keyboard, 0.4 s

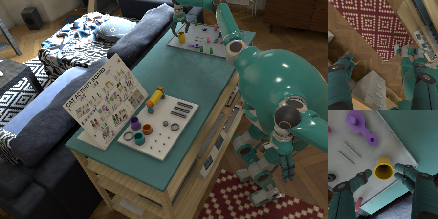R -38 1050 1690, 1 100 -1, -94 0 -33, 51, tips 0 -35 146, 12 34 147, -12 34 147. L 269 916 567, 0 100 0, -28 0 96, 126, tips 0 75 145, 12 -74 147, -12 -74 147. Base. Camera 1923, -11 72 69, 99 14 0

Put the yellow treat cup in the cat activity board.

R> f5 x6 thumb 0 5 0 index 0 -5 0 middle 0 -5 0
